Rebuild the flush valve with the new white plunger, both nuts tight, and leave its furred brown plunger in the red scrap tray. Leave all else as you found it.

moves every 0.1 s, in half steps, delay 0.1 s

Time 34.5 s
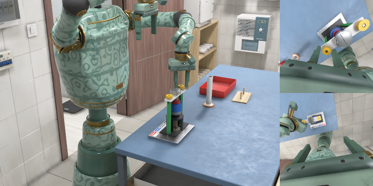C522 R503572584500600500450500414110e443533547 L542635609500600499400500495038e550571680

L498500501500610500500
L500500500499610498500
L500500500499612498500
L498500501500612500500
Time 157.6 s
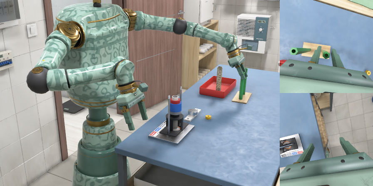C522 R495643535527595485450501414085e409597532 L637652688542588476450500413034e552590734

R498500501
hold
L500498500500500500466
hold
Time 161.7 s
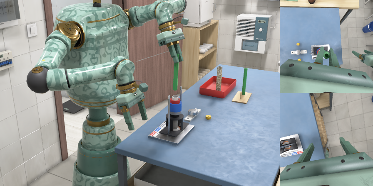C522 R495643535526595485450501414085e409597531 L535599585531590469428500430017e541551670

L482502483
hold
hold
hold
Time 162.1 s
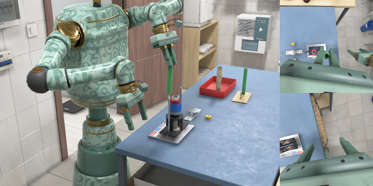C522 R495643535526595485450501414085e409597531 L530600579530590467427500431017e537552665

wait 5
L501498502
hold
hold
hold
L499500503
L499504503
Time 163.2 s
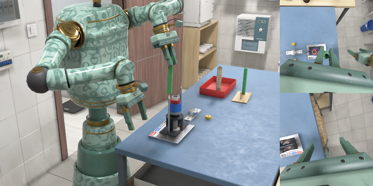C522 R495643535526595485450501414085e409597531 L531600580530590467427499431017e537552665

L499506503
L498508501
L500508500
L500508500
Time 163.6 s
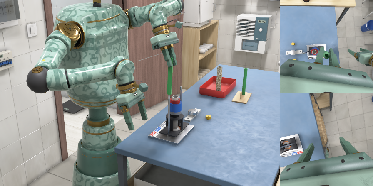C522 R495643535526595485450501414085e409597531 L530601580530589467427499431017e538552666

L500508500
L500508500
L501510502
L500510500
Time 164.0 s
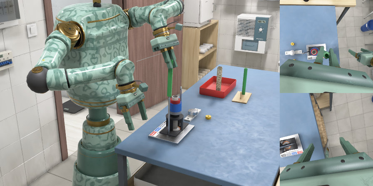C522 R495643535526595485450501414085e409597531 L531603580530590467427499431017e538553665

L500508500
L500508500
L501508502
L500508500499500498500
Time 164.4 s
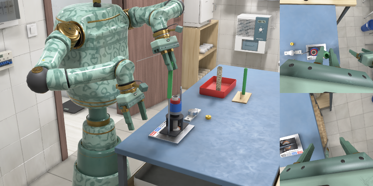C522 R495643535526595485450501414085e409597531 L531605579530590467427499431017e538555665

L500506500
L500500500500500500500
hold
hold
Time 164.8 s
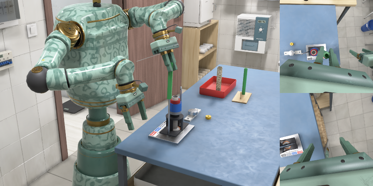C522 R495643535527595485450501414085e409597531 L531606580530589467427499431017e538555665

L499498503499500498500
hold
hold
hold
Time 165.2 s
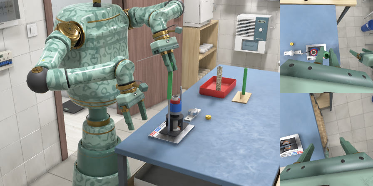C522 R495643535526595485450501414085e409597531 L531606580531589467427500431017e538555665

L502498499
L502496499
hold
L500500500
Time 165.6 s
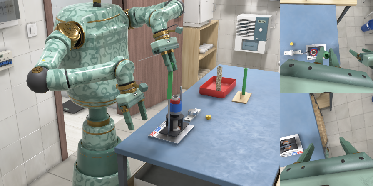C522 R495643535526595485450501414085e409597531 L531606579530590467427499431017e538555665

L500504500
L500506500
L502504499
hold
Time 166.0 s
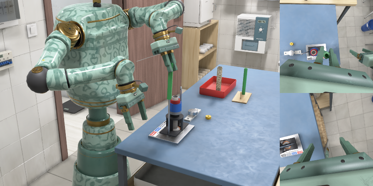C522 R495643535526595485450501414085e409597531 L531606579530590467427499431017e538555665

hold
L500502500499500496500
L495512504496500495500
L492522509494500494500
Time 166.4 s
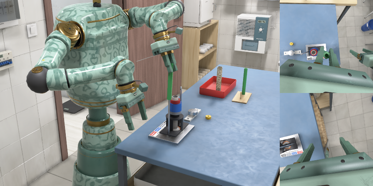C522 R495643535526595485450501414085e409597531 L531607579530590467427500431017e538555665

L494534508494500496500
L497548503
L500564500
L500578500
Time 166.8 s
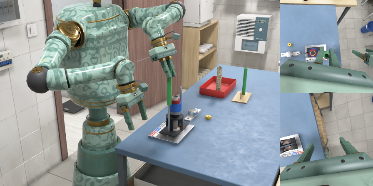C522 R495643535526595485450501414085e409597531 L530614580533587464427500431017e540559665

L498588501
L499590503
L499584503
L498574501
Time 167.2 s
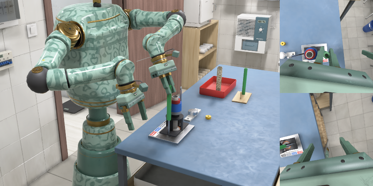C522 R495643535526595485450501414085e409597531 L530633580533587465427500431017e541570664

L498558501
L498538501
L501518502
L501504502
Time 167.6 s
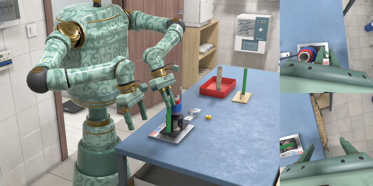C522 R495643535526595485450501414085e409597531 L529646580533587465427500432017e540579663

hold
hold
L500498500500500500517
hold
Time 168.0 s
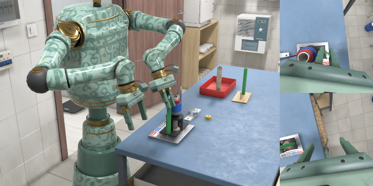C522 R495643535526595485450501414085e409597531 L530647580533587464427500432017e540579663

hold
hold
L494486506
L486464515
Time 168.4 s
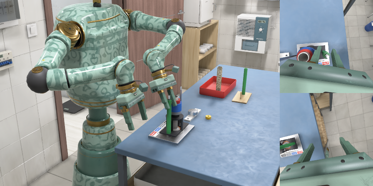C522 R495643535526595485450501414085e409597531 L530646580533587464427500432034e540579663

L480444523
L474432529
L477432526
L487440517501498502500
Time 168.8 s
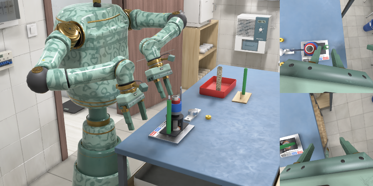C522 R495643535526595485450501414085e409597531 L525634586533587464427499432034e542571665

L498456513501494502500
L512472517502492499500
L526486529502492499500
L544494545500490500500
